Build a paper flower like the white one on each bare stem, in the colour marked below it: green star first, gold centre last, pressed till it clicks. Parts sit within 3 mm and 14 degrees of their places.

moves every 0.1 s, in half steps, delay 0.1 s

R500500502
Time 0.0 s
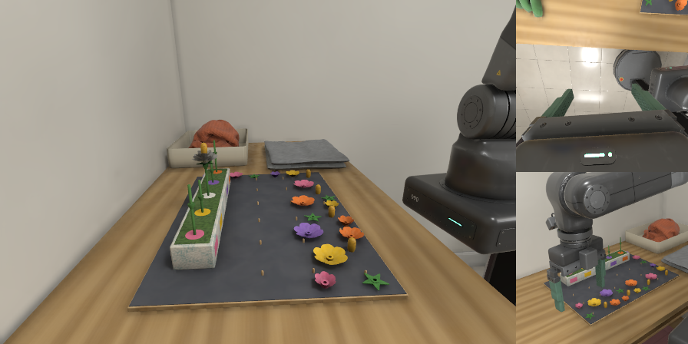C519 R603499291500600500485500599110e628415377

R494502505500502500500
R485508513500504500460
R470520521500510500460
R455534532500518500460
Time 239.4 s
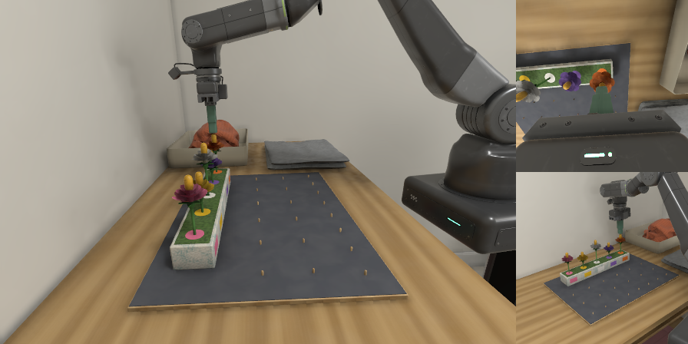C519 R468534435500600500498500600000e553447409

R502506500
R502506500
hold
hold
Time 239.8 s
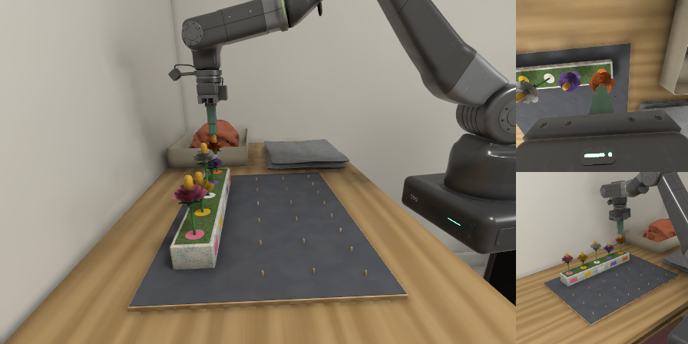C519 R468535435500600500498500600000e552447409

R502510498
R502516498
R504522498
R504526498
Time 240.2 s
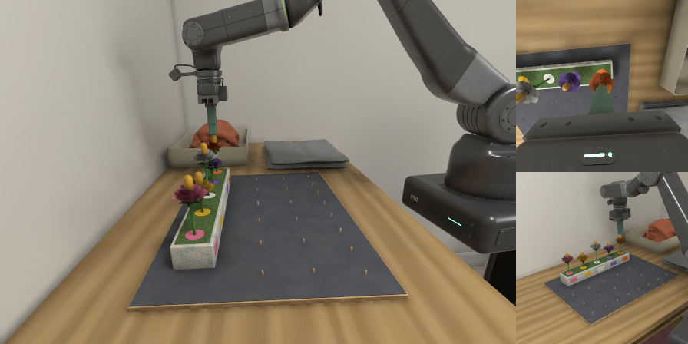C519 R468535435500600500498500600000e552447409

R504530498
R502532498
hold
hold
hold
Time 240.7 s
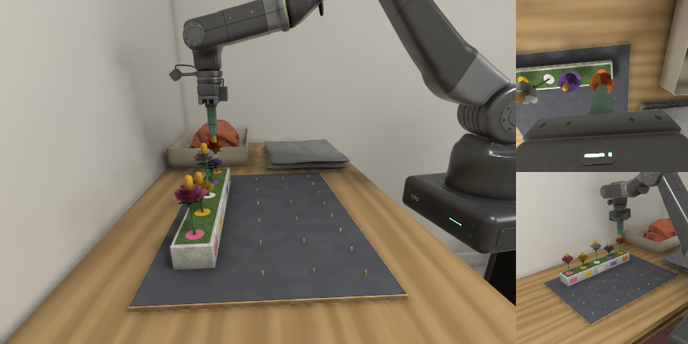C519 R468535435499600500498500600000e552447409

R504514498
R504496498
R502482500
R506466501500500500540
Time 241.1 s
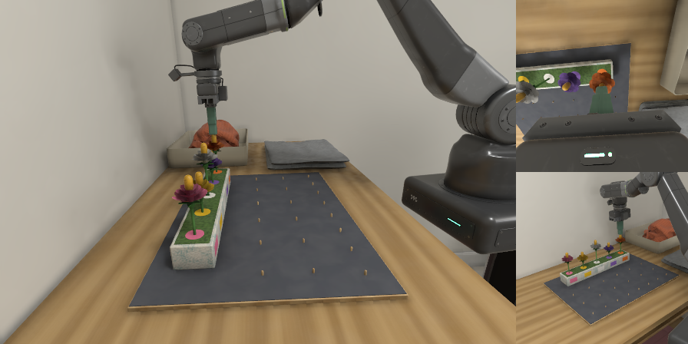C519 R468535435500600500498500600000e552447409

R518448500500500500540
R532436499500500500540
R554436499500500502540
R576444501500500500540
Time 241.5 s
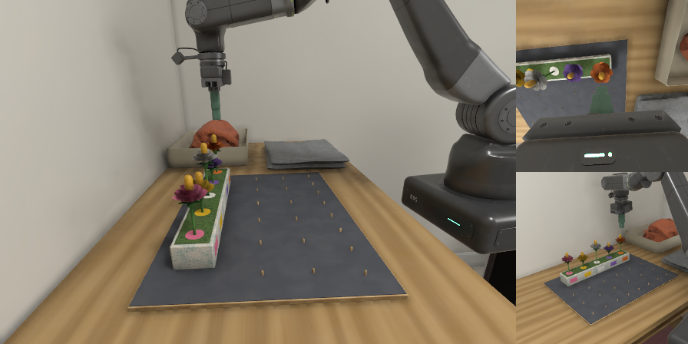C519 R473524435500600500498500600000e557442409

R580458501500500500540
R570476502500500500540
R550490500500500498521
R528496498
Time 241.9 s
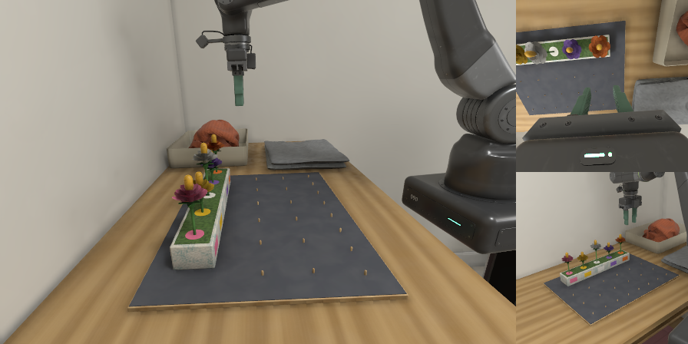C519 R489516436500600500498500600044e572431408

R512498499
hold
hold
hold
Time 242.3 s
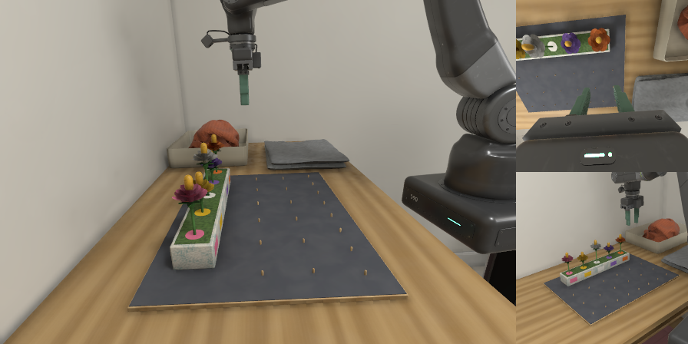C519 R491516436500600500498500600044e575429408

hold
hold
hold
hold
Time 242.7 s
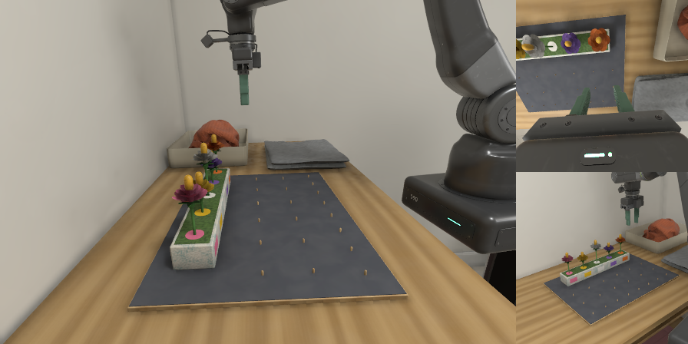C519 R491516436500600500498500600044e575429408

hold
hold
hold
hold
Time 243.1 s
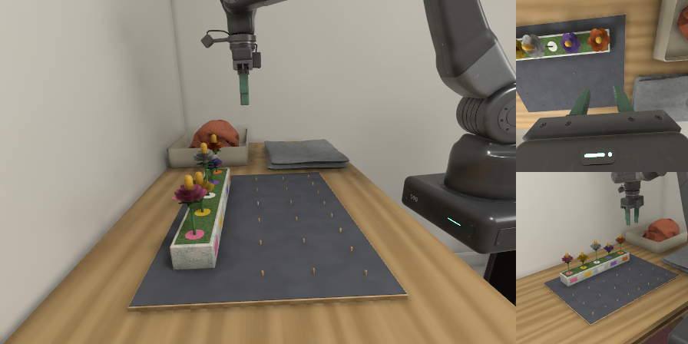C519 R491516436501600500498500600044e575429408

done
